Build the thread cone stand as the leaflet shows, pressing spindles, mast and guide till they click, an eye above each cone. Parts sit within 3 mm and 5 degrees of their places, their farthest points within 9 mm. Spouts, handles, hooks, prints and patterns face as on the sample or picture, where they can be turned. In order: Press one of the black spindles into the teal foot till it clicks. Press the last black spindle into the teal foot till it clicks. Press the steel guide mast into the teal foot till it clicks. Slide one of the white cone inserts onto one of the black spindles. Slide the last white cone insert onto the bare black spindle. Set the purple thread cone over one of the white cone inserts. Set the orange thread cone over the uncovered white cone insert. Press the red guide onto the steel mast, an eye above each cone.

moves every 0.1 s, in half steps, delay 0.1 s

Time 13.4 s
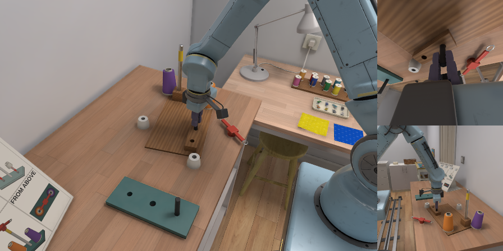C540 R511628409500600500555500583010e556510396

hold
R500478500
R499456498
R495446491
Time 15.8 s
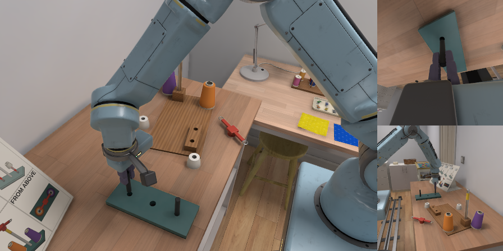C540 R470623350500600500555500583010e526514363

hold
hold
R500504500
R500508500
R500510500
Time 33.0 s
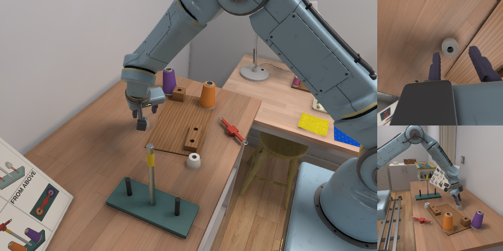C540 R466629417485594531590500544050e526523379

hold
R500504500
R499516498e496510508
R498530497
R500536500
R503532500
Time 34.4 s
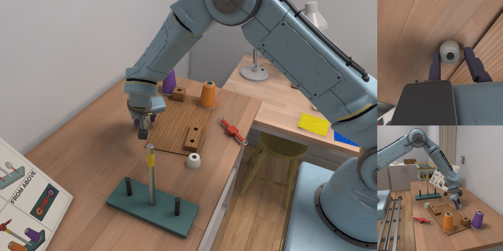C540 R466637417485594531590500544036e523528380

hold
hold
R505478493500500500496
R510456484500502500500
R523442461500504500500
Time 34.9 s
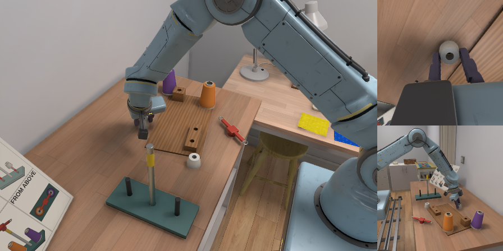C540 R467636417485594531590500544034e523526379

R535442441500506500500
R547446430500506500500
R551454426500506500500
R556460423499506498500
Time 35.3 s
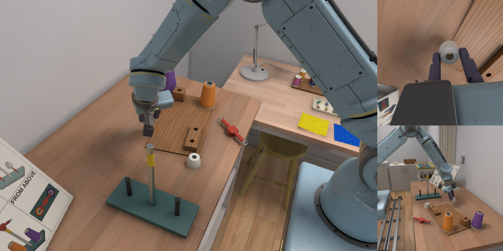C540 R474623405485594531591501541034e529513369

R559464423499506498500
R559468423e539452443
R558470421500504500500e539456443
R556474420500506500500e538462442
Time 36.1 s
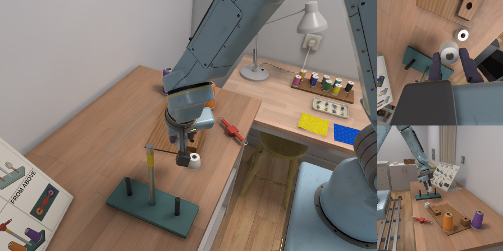C540 R498610370488594532594501533034e545493342

R514508402502506499500
R494516405
R479520412499504498500
R476516435
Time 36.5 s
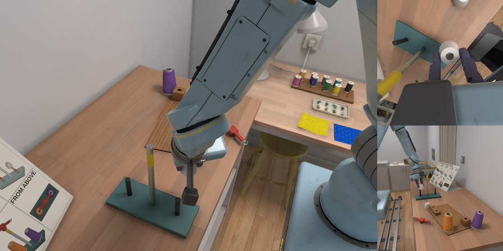C540 R501612348489594533595500530034e546493329

R481512456
R486506476
R493504488
hold
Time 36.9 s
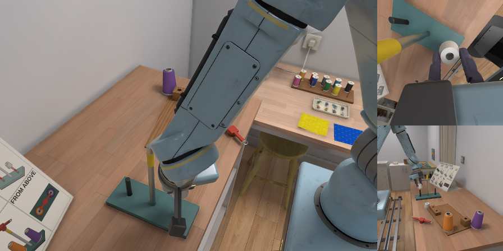C540 R497615338490594532596500528034e542496324

R499500498
hold
hold
R500508500
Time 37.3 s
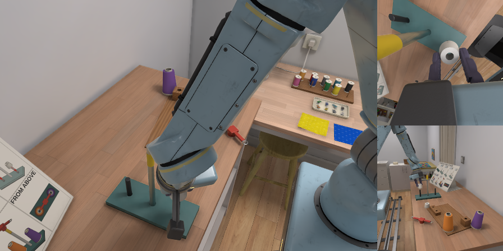C540 R496615337490594532596500529034e542496324

R500516500
R500518500
R500516500
R500516500
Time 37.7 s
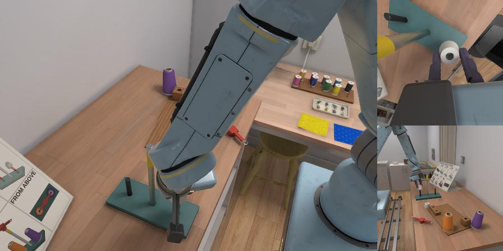C540 R496618337490594532596500528034e540498322

R500518500
R500526500e481516492
R500534500e474522487
R500538500e471526480
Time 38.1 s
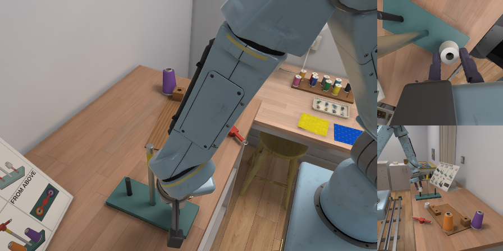C540 R496623337490594532596500529034e536500321

R500540500e472530474
R500538500e475530474
R500532500e478526479
R500522500e485518484
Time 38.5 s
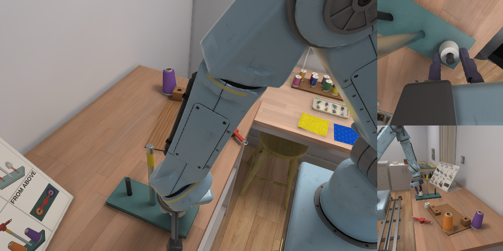C540 R496631337490594532596500529034e530507316

R500512500e493512491
R500504500e498504497
Re499502498
hold
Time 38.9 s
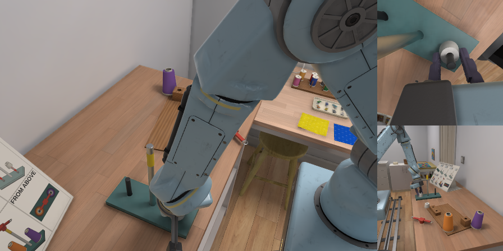C540 R496634337490594532596500529034e528509313

hold
R500500500500500500513
hold
hold
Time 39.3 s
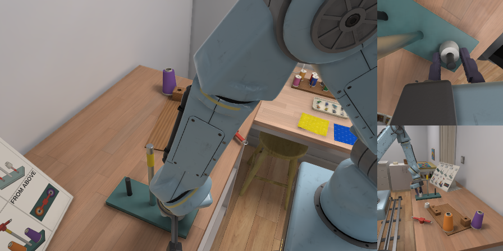C540 R496634337490594532596500529039e528509313

hold
hold
hold
R496478498
R492450496
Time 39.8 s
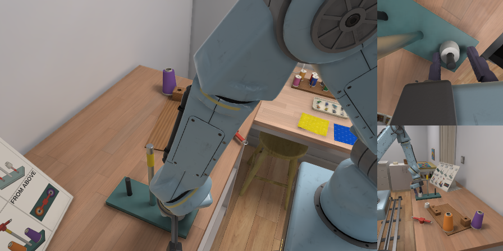C540 R496633337490594532596500529047e528509313

R494422492
R499408486496500498503
R508406478488500497500
R515420480481500495500
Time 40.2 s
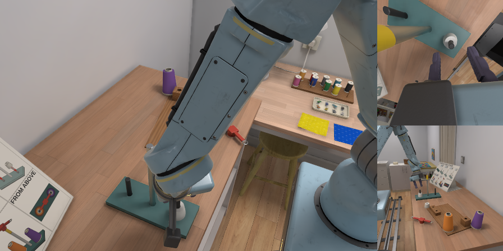C540 R495616334491595530596500528050e538498323

R517438505479500493500
R517458538479500493500
R518478568475502491500e532486566
R519498585473500491500e517496563
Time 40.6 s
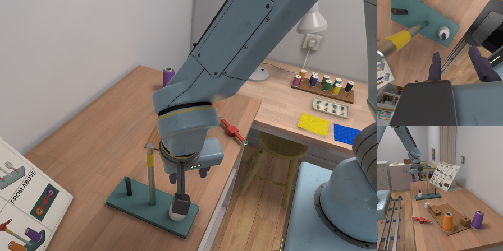C540 R499603338495599515596500528050e551490336

R521524588471500492500e492508565
R521548585468500492500e470524572
R518564580470500491500
R512568577471498492500
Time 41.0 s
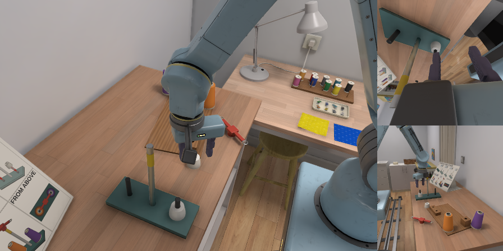C540 R504610357502600492596501527050e550492351

R509570579471498492500
R505566575474500493500
R501554560479500493500
R499538544486500496500
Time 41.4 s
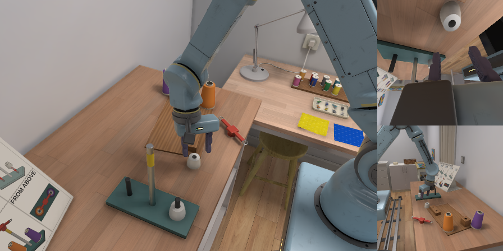C540 R505625374507596472596501528050e543504375

R500522526493500498500
R500510513497500500500
R501502504
hold
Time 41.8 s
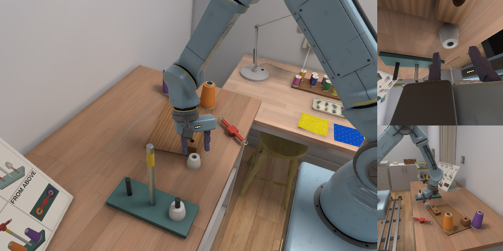C540 R505629379509594467596501528050e541511384

hold
hold
R499518498
R499534498
R502536499
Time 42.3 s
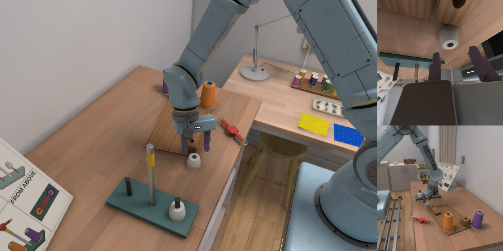C540 R505630379509594467596501528050e540512384

R504530502
R506520501
R504510502
hold
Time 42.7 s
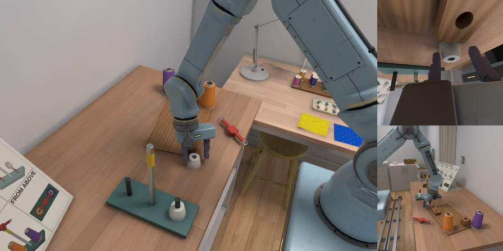C540 R506637379509594467596501528050e537517387

hold
R500500500500500500481
hold
hold
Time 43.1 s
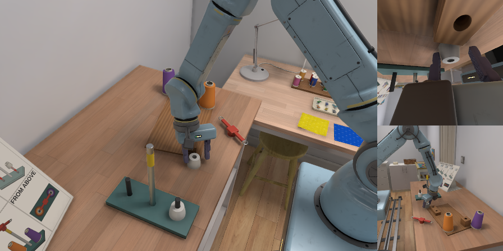C540 R506637379509594467596501528050e537517387

hold
hold
hold
R493480498500500500496
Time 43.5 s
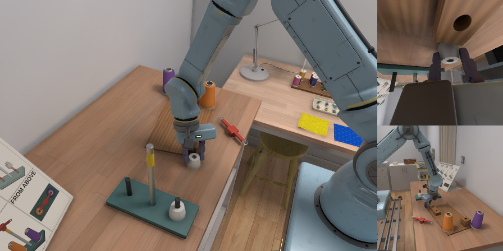C540 R506637379509594467596501528034e537517387

R483456495
R464438490
R446430487
R435428480
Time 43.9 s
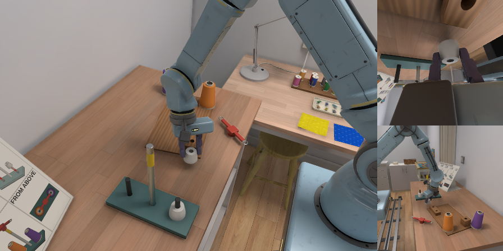C540 R502629378508594467596501528034e539512383

R431434473
R426442467
R423448461
R431462448
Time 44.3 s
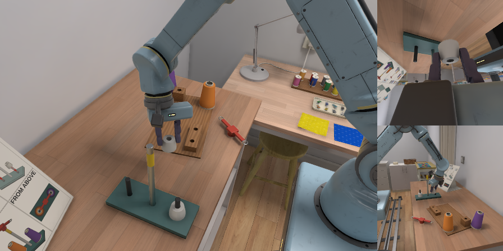C540 R487614372509594467596501528034e537508374

R436478436
R446504428e465518472
R454522429e463524476
R463528443
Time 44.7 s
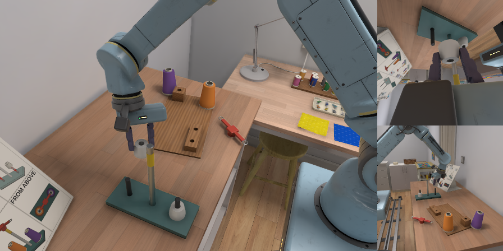C540 R473609359509594467596501528034e531510367

R476522463
R487514480
R493506491
R498502497
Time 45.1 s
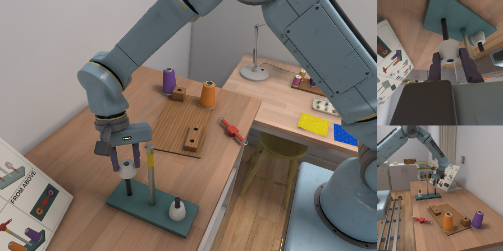C540 R467614350509594467596501528034e525514363

hold
hold
R500508500
R500516500
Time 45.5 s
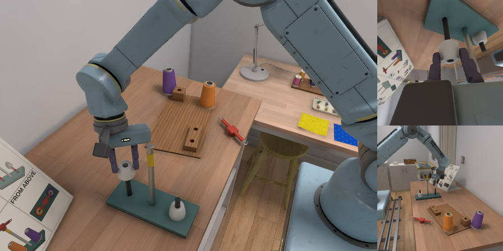C540 R467614349509594467596501528034e525515363

R501520502
R501516502
R500516500
R500518500
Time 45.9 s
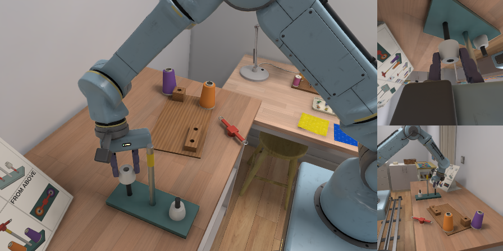C540 R467618350509594467596501528034e523516363

R500526500
R500534500
R500540500
R500542500
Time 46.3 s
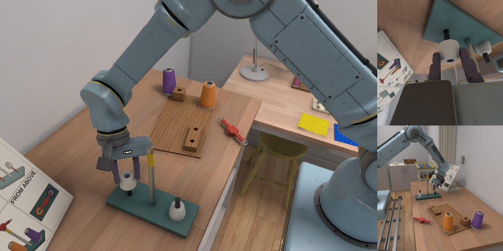C540 R467625349509594467596501528034e521520364

R500538500
R500532500
R500522500
R500512500
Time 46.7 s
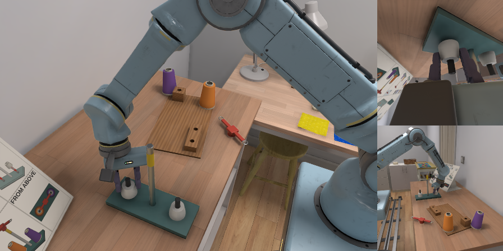C540 R467632349509594467596501528034e518525365

R501504502
hold
hold
R500502500500500500513
hold
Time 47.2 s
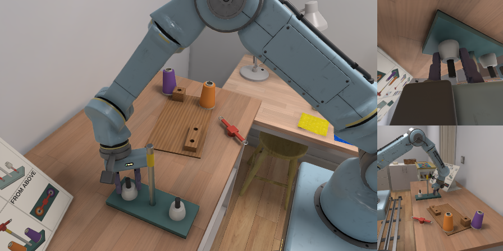C540 R467633349509594467596501528034e517526365

hold
hold
hold
hold
R496484501
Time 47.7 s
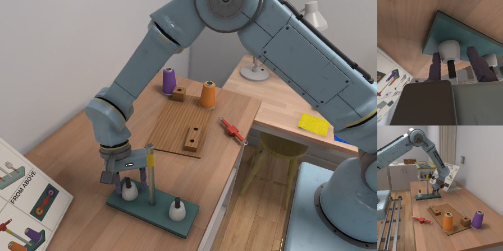C540 R467634349509594467596501528047e517526365

R491466505503500500500
R490456529506498501500
R490454559508496504514
R490454587511496504500
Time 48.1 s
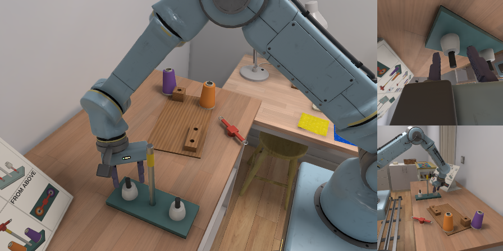C540 R465628352509595469596501528047e519523364

R493458595512496503500
R494462602514496504500
R496464605515496506500
R500466610515496506500e519496534
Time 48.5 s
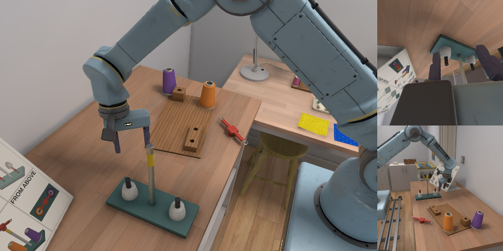C540 R464618372506597478595501531061e523519368

R502470606514494504500
R505474606514494504500
R509478605514496504500
R514480608514496504500
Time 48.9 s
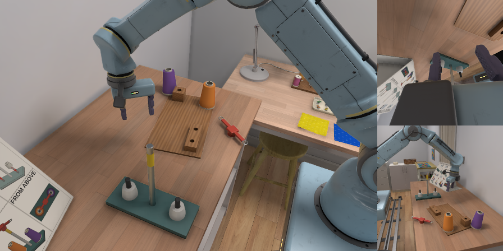C540 R464611396503599488594501535061e527519375

R519482608514496504500
R525488605515496506500
R529494607515494506500
R530502606514494504500
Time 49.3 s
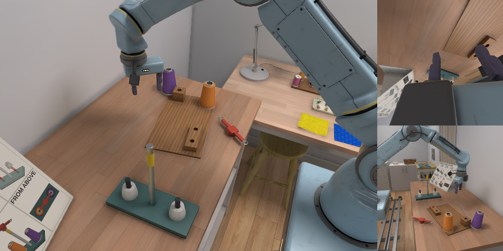C540 R469607419500600499592501538061e531520383

R529508605514496504500
R526510604515496506500
R525514605515496506500
R525516605514496504500
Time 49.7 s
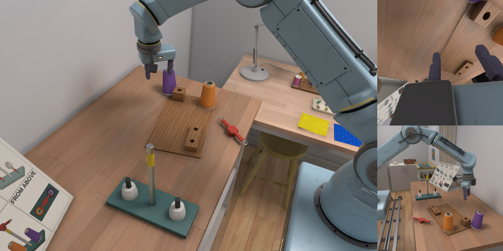C540 R475609443496599510591500542061e535524391

R525518603511496504500
R518514580508498504500
R512510557507498502500
R506506533
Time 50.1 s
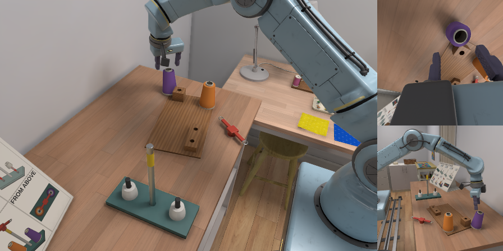C540 R480612464492598517590499544061e537532401

R504504518
hold
hold
hold
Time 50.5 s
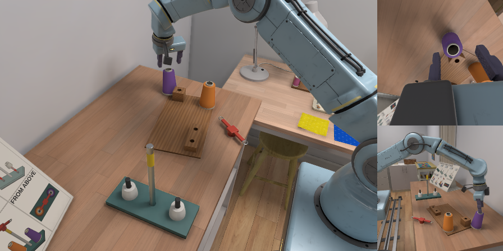C540 R481613469492598519589499545061e537535403

hold
R502514496
R502532493e502506506
R502544493e499512506
R505546493e498514507
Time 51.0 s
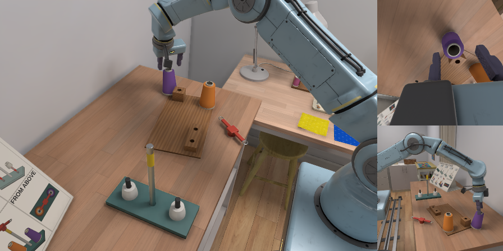C540 R481616468492598519589499545061e537535404

R503538495
R506528498
R507518499
R506508501
